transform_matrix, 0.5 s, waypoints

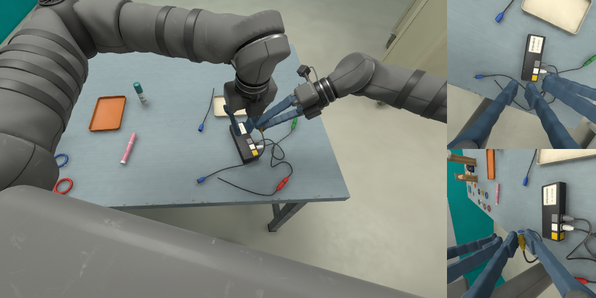R 472 9 150, -29 75 -60, 42 -47 -78, 12. L 424 53 177, 12 4 -99, 52 -85 2, 14. Camera 86 18 612, 51 13 -85, 25 -97 0
right matrix: 0.860 0.422 -0.286 0.472 0.477 -0.466 0.745 0.009 0.181 -0.778 -0.602 0.150; gripper: 0.012
left matrix: 0.846 0.520 0.117 0.424 0.519 -0.854 0.044 0.053 0.123 0.024 -0.992 0.177; gripper: 0.014

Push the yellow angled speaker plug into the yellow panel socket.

right matrix: 0.922 0.015 -0.386 0.467 0.343 -0.490 0.801 -0.030 -0.177 -0.871 -0.457 0.155; gripper: 0.000
left matrix: 0.849 0.529 0.006 0.498 0.529 -0.849 -0.001 0.075 0.005 0.004 -1.000 0.093; gripper: 0.081
